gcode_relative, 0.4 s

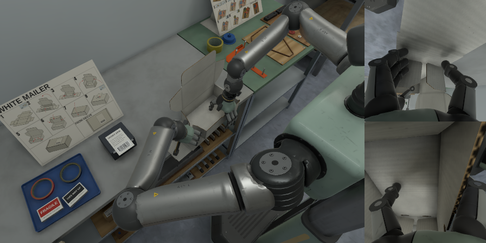R 453 -45 12, 8 7 -99, -99 -8 -9, 103, tips 0 -63 144, 23 58 147, 0 57 147, -23 58 147. L 470 156 36, 21 -43 -88, 91 42 1, 70, tips 0 44 145, 23 -43 147, 0 -43 147, -23 -44 146. Base. Camera 59 515 961, 43 -35 -83, -65 -76 -2

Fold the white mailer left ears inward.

T1 G91 G1 X0.0 Y0.0 Z0.0 A0.0 B0.0 C0.0 S87.4
T1 M100 (thumb) 0.0 1.2 0.1
T2 G91 G1 X6.8 Y-51.2 Z2.9 A-11.1 B-4.6 C-12.8 S70.1
